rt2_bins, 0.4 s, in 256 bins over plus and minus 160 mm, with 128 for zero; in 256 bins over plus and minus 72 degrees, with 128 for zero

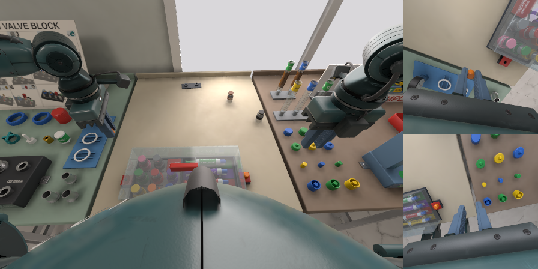R 328 -264 996, 0 0 -100, 2 -100 0, 22. L 392 254 963, -1 0 -100, -98 -21 1, 14. Base. Head 0 52. Camera 105 0 1312, 62 0 -79, 0 -100 0

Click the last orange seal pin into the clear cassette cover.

0 128 128 128 128 128 128 204 128 128 128 128 128 128 255 128 128 146 128 128
